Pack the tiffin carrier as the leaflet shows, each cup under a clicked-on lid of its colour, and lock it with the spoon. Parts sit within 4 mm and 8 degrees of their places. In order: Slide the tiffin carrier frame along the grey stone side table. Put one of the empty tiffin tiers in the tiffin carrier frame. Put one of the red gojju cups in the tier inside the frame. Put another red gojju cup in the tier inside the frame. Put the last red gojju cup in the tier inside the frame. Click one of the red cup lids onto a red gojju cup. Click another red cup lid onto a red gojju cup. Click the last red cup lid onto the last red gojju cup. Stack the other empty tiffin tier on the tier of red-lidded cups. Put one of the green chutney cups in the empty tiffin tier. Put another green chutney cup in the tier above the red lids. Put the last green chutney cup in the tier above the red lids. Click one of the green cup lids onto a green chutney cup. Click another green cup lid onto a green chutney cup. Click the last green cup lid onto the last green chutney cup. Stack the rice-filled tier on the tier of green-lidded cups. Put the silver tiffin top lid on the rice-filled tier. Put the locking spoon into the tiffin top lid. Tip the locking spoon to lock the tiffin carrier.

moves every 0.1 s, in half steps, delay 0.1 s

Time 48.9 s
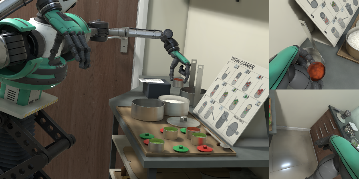C513 R458556557500600500589500455096t515488623i521606624m504606625r487607622l472604602e376559536 L560608761487596476408497540030t514484624i515422625m506455563r490458556l478459551e461560778

L547498485502500499500
L546498488e547504478
L546500488e545500475
L543502487
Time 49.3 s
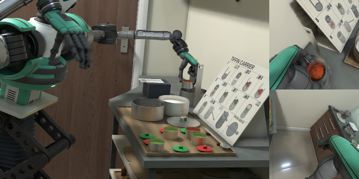C513 R458556557500600500589500455096t515488623i521606624m504606625r487607622l472604602e376559536 L571608758487596476408497540030t514484624i515422625m506455563r490458556l478459551e471562774

L528518489
L512530493
L501534497
L497530499
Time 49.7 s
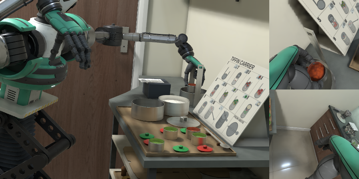C513 R458557557500600500589500454096t515488623i521606624m504606625r487607622l472604602e376559536 L576612756487596476408497540030t514484624i515422625m506455563r490458556l478459551e478563769

L497518499
hold
hold
hold
hold
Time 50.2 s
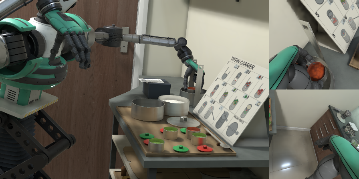C513 R458556557500600500589500454096t515488623i521606624m504606625r487607622l472604602e376559536 L576616755487596476408497540030t514484624i515422625m506455563r490458556l478459551e477564770

L500508500
L501516502498500501500
L500522500499500503500
L502522499
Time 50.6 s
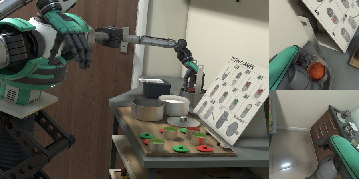C513 R458556557500600500589500455096t515488623i521606624m504606625r487607622l472604602e376559536 L576618756486596476408497540030t514484624i515422625m506455563r490458556l478459551e478564769

L502522499
L500522500
L498522501
L498520501t501489499i501512499r500499499
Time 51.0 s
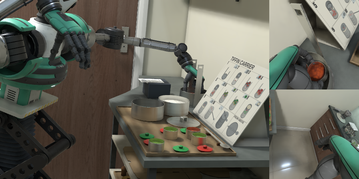C513 R458556557500600500589500455096t515488623i521606624m504606625r487607622l472604602e376559536 L576623755486596476408497540030t514484624i515422625m506455563r490458556l478459551e479566768

L500514500t500496500i500504500r500499500
Lt500501500i500499500r500501500
Lt500501500r500501500
L500500500t500501500i500498500
Lt500502500i500498500
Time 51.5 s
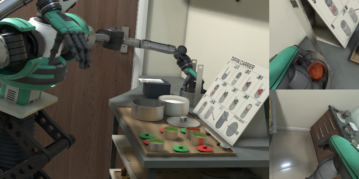C513 R458556557500600500589500455096t515488623i521606624m504606625r487607622l472604602e376559536 L576626756486596476408497540034t514486625i514420626m506455563r490458556l478459551e479567768

Lt500502500i500497500
Li500498500
Lm500501504r500501502l500500502
Li501500500m500502507r500501506l500501503
Lt501500500m500502507r500500505l501502506
Lm500500506r500500503
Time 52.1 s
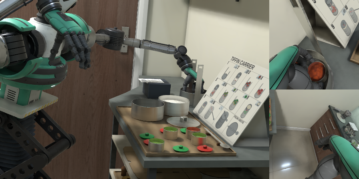C513 R458556557500600500589500454096t515488623i521606624m504606625r487607622l472604602e376559536 L576626756486596476408497540036t514488624i515418626m506456568r490460560l478459554e479567768

Lm500500505r500500502l500500503
L500494500t500502500i500498500r500500502l500500502
L500474500r500500502l500500502
L498450501t500502500r500500502
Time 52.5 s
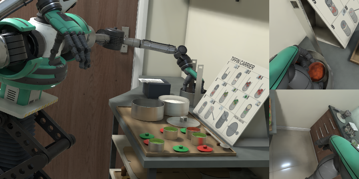C513 R458556557500600500589500455096t515488623i521606624m504606625r487607622l472604602e376559536 L576625755486596476408496540037t515489624i515417626m506457574r490459563l478460558e479567768

L495436503r500500502
L482438505r500500502
L451456516
L421476523500500500500
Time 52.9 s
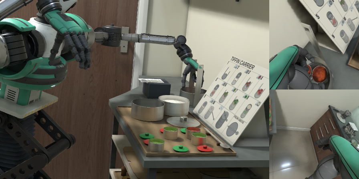C513 R458557557500600500589500454096t515488623i521606624m504606625r487607622l472604602e376559536 L573612756486596476408497540038t515490625i515416626m506457574r490459565l479461559e476564770

L412482506503496501500
L419478474507492501500t500504500i500497500
L453478432512488500500i500496500
L488482401515484498500
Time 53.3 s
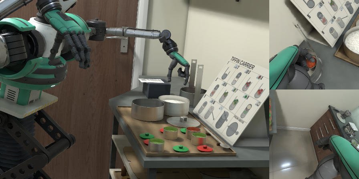C513 R458556558500600500589500455096t515488623i521606624m504606625r487607622l472604602e376559536 L556608755488597480407496535041t515492625i515415626m506457574r490459566l479461559e458559779

L506490387518482499500
L507496386518482499500t500501500
L506500384518480499500
L506502384519480496500
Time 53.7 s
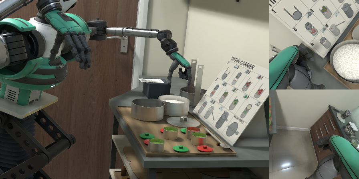C513 R458557557500600500589500454096t515488623i521606624m504606625r487607622l472604602e376559536 L557606731491599491403493522044t515494625i515413626m506457574r490459566l479461559e459559779

L507504386519480496500e577514466
L507506386520480498500e589512450
L506502384520480498500e594510438
L506506384520480498500e597510423
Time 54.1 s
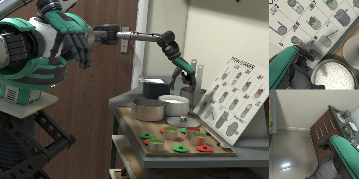C513 R458556557500600500589500454096t515488623i521606624m504606625r487607622l472604602e376559536 L558607707493600504400493507045t515495625i515413626m506457574r490459566l479461559e475562771

L506504384520480498500
L506504384520480498500
L506504384519480496500
L506506384519480496500e568500372
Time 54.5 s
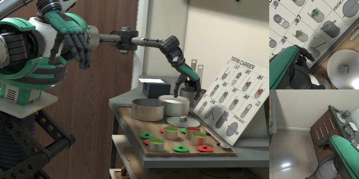C513 R458556557500600500589500454096t515488623i521606624m504606625r487607622l472604602e376558536 L559608682493598518401494490045t515495625i515413626m506457574r490459566l479461559e496564751

L505506385520480498500e555496361
L505506385520482498500e542496353
L506512384518482499500e524498347
L506518387518482499500
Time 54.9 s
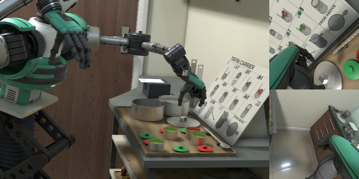C513 R458557557500600500589500454096t515488623i521606624m504606625r487607622l472604602e376559536 L561609658491595530403498475045t515495625i515413626m506457574r490459566l479461559e508564722

L505520394517484497500
L504524404514486497500
L503520427510490497500
L502516451508494498500
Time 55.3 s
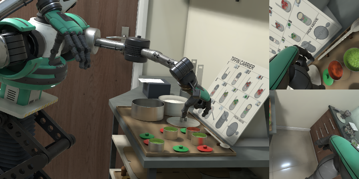C513 R458557557500600500589500454096t515488623i521606624m504606625r487607622l472604602e376559536 L561613637487591540407503463045t515494625i515413626m506457574r490459566l479461559e506565688

L501510474
hold
hold
hold
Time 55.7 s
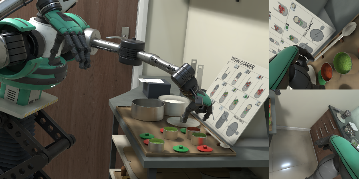C513 R458557557500600500589500455096t515488623i521606624m504606625r487607622l472604602e376559536 L562615632487590542408505462045t515494625i515413626m506457574r490459566l479461559e501566676

L502520499
L501538497
L501542497
L500536500t500498500i500501500
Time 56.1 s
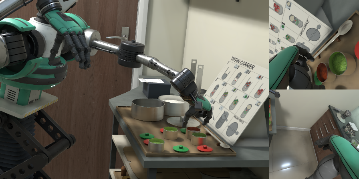C513 R458557557500600500589500454096t515488623i521606624m504606625r487607622l472604602e376559536 L562620632487590542408505462045t515494625i515413626m506457574r490459566l479461559e501568675

L500524500t500496500i500504500
L500514500t500496500
L500506500t500496500i500504500
Lt500497500i500504500
